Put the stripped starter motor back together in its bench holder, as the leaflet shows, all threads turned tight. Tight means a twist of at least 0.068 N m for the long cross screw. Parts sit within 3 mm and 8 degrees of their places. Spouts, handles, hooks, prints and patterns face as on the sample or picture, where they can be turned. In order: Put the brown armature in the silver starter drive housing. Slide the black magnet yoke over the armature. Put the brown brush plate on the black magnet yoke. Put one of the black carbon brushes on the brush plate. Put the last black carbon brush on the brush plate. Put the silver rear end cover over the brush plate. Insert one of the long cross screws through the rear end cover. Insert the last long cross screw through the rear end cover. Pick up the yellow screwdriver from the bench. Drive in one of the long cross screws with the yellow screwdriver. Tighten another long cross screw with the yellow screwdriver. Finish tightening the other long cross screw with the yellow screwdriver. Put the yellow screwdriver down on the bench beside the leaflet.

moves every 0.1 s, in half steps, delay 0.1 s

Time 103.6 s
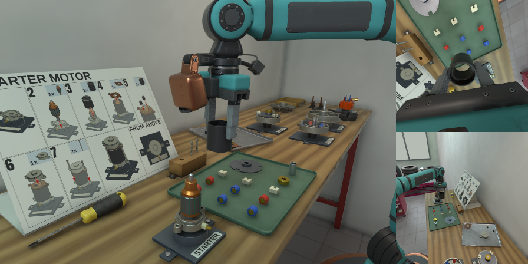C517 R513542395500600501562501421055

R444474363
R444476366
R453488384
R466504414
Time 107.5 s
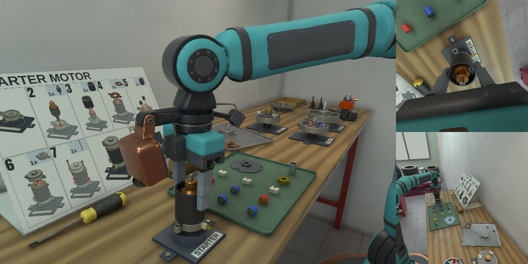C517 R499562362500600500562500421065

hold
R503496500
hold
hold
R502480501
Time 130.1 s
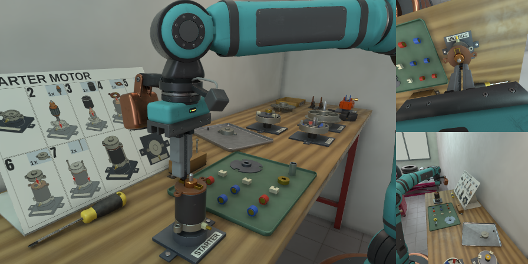C517 R494551365501600499439500420007

R503504503
hold
R502504501
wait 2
R502498501
R502494501
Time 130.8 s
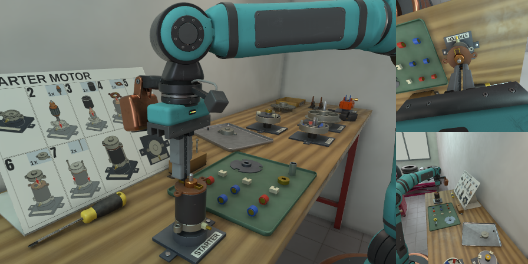C517 R494552365502600498440500420007

hold
R504498501
R504502501
R504504501
hold
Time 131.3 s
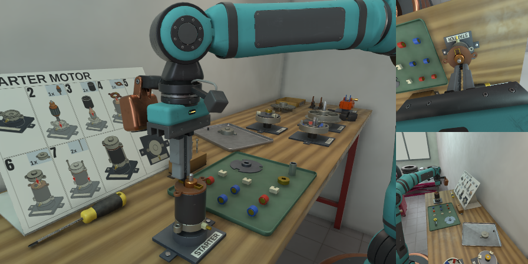C517 R494552365502600498440500420007

hold
R502498501
R502494501
hold
R503498503
R503502503
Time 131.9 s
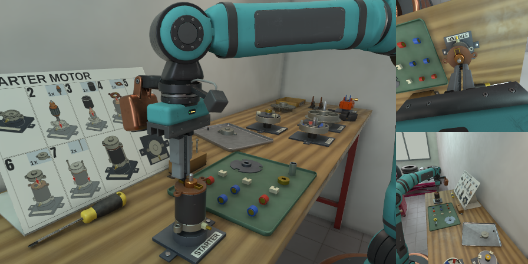C517 R494551365502600498440500420007

R503504503
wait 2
R502498501
R502494501
hold
R504498501
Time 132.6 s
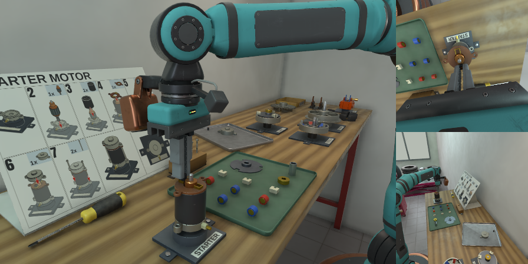C517 R494552365502600498440500420007

R504502501
R503504500
hold
hold
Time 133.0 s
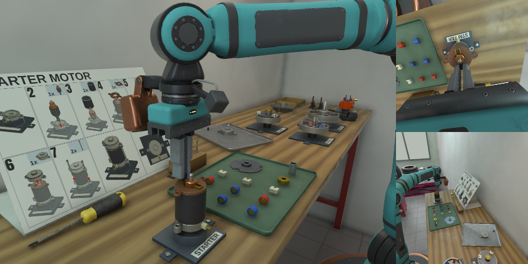C517 R494552365501600498440500420007

R502498501
R503494503
R503496503
R503498503
R503502500
R503504500
hold
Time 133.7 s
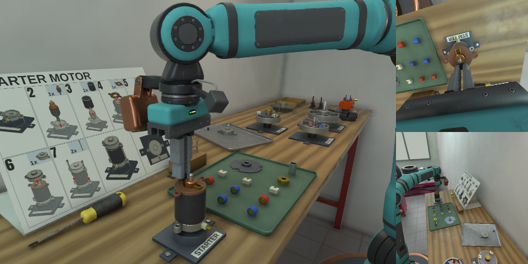C517 R494552365502600498440500420007

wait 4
R503496503
R503496505
hold
hold
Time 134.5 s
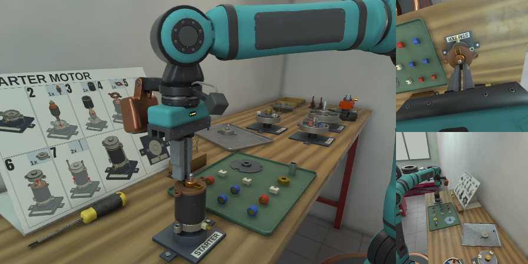C517 R494552365502600498440500420007

hold
R504498501
R504500501500500500507
hold
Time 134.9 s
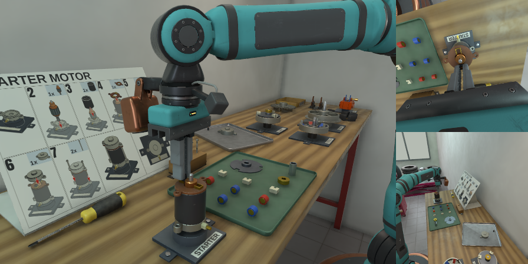C517 R494552366502600498440500420007

hold
hold
R502498501
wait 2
R503480500
R503464505
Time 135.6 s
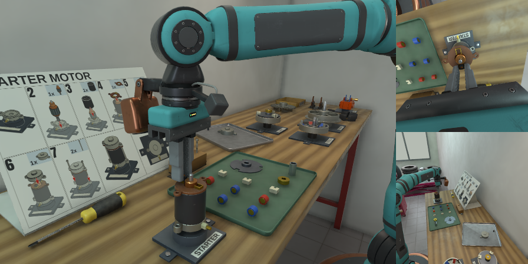C517 R494553366502600498440500420014

R507452525500492500500
R509454553500482500500
R513470588500468500500
R516490615499458502500
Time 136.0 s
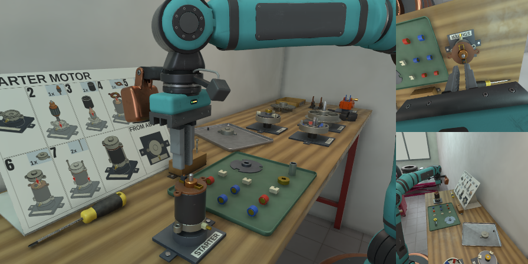C517 R495547369502600499443500418014

R519506633500450503500
R522514642500448503500
R521516643502448501500
R521516643502448501500
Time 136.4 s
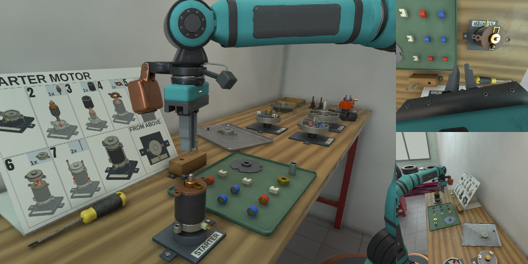C517 R497547389501600498465499406014

R521518643502448501500
R522516644502446501500
R522518644502446501500
R521518643500446500500
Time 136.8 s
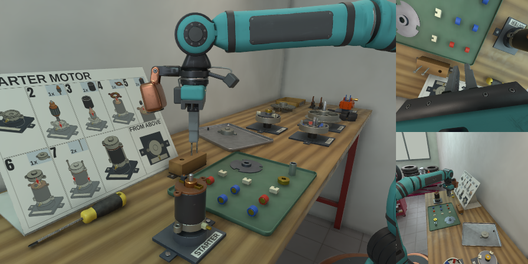C517 R500550412501600499494499400014

R521518643500448500500
R521518643500448500500
R521518643502448501500
R521518643500446503500
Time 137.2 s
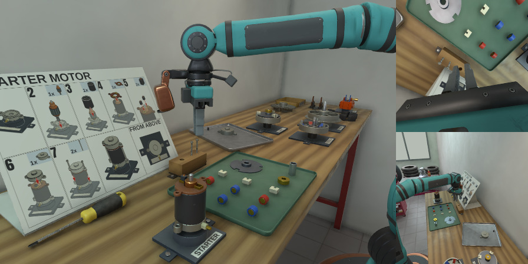C517 R503553435501600499524498403014

R521518643502446501500
R521518643502448501500
R521518643502448501500
R521518643502448501500
